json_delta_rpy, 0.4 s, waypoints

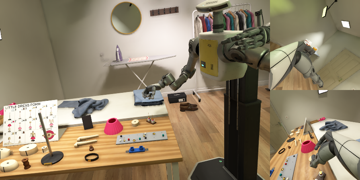R 482 -257 929, 55 54 -64, 75 -66 9, 10, tips 17 32 122, 18 70 124, 7 47 81, -11 44 71. L 328 529 1380, 97 -19 -11, -20 -98 -9, 104, tips 9 10 133, 25 -112 135, 6 -113 135, -11 -113 131. Base. Camera 800 1211 1481, -15 -94 -30, -97 20 -13

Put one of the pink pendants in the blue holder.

{"right": {"position": {"x": -5.9, "y": -6.5, "z": -127.3}, "rotation": {"roll": 3.1, "pitch": 4.0, "yaw": -3.4}, "thumb": {"thumb_x": -0.1, "thumb_y": 0.2, "thumb_z": 0.0}, "index": {"index_x": 0.2, "index_y": -0.2, "index_z": -0.8}, "middle": {"middle_x": -0.1, "middle_y": 0.0, "middle_z": 0.4}, "ring": {"ring_x": 0.0, "ring_y": 0.1, "ring_z": 0.0}}, "left": {"position": {"x": -0.1, "y": 0.2, "z": 0.0}}, "base": {"forward": 0.0, "left": 0.1, "turn_left": 0.0}}
